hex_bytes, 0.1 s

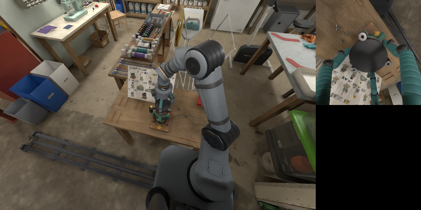R 34 677 429, 1 100 -1, -25 -1 -97, 109. Base. Head 15 57. Camera 914, 0 84 54, 100 0 0

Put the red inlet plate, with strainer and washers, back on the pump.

7F5800838800800800346800800800800800
